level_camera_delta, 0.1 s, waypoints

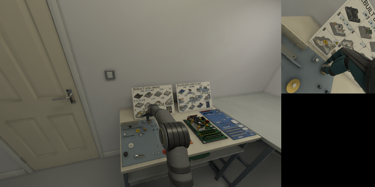R 60 573 624, 0 100 1, -13 -1 99, 0, tips 13 29 104, 13 50 106, 5 34 56. Base. Camera 629, 0 46 89, 100 0 0

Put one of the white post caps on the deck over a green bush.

R551498489500511500501t501507498i501493498m500500500 B500499500
